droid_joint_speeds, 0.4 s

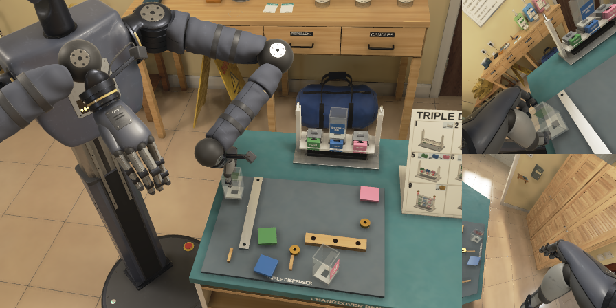R joints 112 30 -79 112 -101 97 -100, 484 -59 505, 0 0 -100, 100 0 0, 96, tips 15 -12 123, 21 106 124, 4 106 125, -13 107 122, -28 104 102. L joints 71 42 -109 118 80 -102 -149, 308 238 113, 0 0 -100, 63 -78 0, 28, tips 15 -15 124, 14 -75 125, 6 -43 66, -10 -40 59, -21 -40 54. Torso joints 895. Base. Camera 1115 -274 1123, -60 39 -70, 63 77 -12

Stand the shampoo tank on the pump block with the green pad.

[0.00, 0.00, 0.00, 0.00, 0.00, 0.00, 0.00, 0.00, 0.000, 0.000, 0.000, 0.000, 0.000, 0.000, 0.000, 0.000, 0.000, 0.000, 0.000, 0.000, 0.000, 0.000, 0.000, 0.21, -0.01, -0.14, 0.07, 0.14, 0.07, 0.04, 0.86, 0.000, 0.000, 0.000, 0.000, 0.000, 0.000, 0.000, -0.003, -0.008, 0.000, -0.003, -0.004, -0.001, -0.003, -0.005, -0.001, 0.000, 0.000, 0.000]
